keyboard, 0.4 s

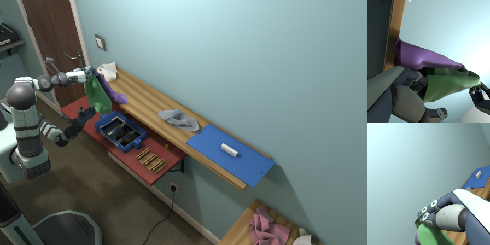R -419 735 1131, 33 12 94, 94 -1 -33, 0, tips 14 43 104, 20 47 107, 4 36 104, -10 38 103. L -469 937 1103, 25 -92 -30, -76 0 -65, 37, tips 13 -15 104, 17 -64 105, 3 -64 106, -11 -65 102. Base. Camera 2116, 1 69 73, 100 -1 0

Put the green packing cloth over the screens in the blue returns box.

L> d6 r2 s5 k6 q1 l5
